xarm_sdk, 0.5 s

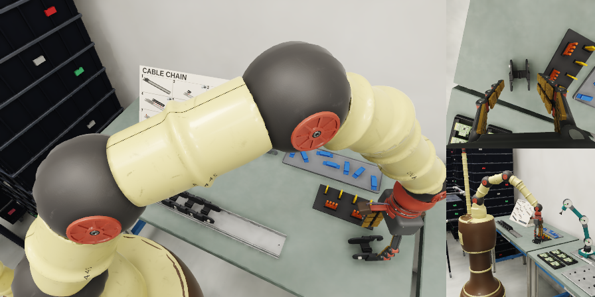R 471 -487 78, 1 1 -100, 90 44 1, 80. Base. Camera 37 -313 824, 56 35 -75, 45 -89 -8
arm.set_servo_cartesian([470.6, -486.8, 77.7, 179.4, 0.0, 116.3])
arm.set_gripper_position(516)
base.move(0.0, 0.0, 0.0)

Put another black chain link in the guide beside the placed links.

arm.set_servo_cartesian([468.2, -484.6, 59.8, 179.4, -0.1, 116.8])
